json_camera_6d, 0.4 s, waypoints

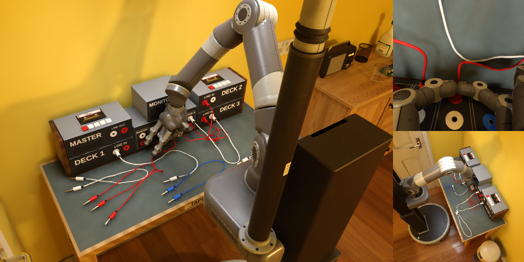R -107 30 1460, -15 68 72, -78 36 -51, 0, tips 0 -13 157, 30 105 172, 0 6 158, -30 105 172. Camera 996, 4 -78 -63
{"arm": {"position": [-0.107, 0.030, 1.460], "rotation": [0.602, 0.642, -0.474, -0.783, 0.362, -0.505], "gripper": 0.000, "thumb": [0.000, -0.013, 0.157], "index": [0.030, 0.105, 0.172], "middle": [0.000, 0.006, 0.158], "ring": [-0.030, 0.105, 0.172]}}

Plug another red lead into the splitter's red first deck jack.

{"arm": {"position": [-0.104, 0.028, 1.453], "rotation": [0.604, 0.641, -0.475, -0.783, 0.362, -0.506], "gripper": 0.021, "thumb": [0.000, -0.023, 0.159], "index": [0.030, 0.123, 0.158], "middle": [0.000, 0.020, 0.160], "ring": [-0.030, 0.122, 0.160]}}
